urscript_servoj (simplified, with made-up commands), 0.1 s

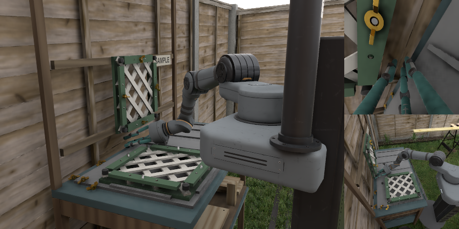R joints 38 -6 95 60 -48 -67 -108, 788 -208 41, 86 37 -35, 18 -87 -46, 27. Torso joints 865. Base. Camera -196 720 476, 60 -77 -22, -79 -61 -1
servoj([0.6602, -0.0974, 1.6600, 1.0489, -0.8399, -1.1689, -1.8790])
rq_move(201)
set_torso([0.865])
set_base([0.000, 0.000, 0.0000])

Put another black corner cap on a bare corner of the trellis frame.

servoj([0.7059, -0.0898, 1.5627, 1.2550, -0.8151, -1.2475, -1.9565])
rq_move(213)
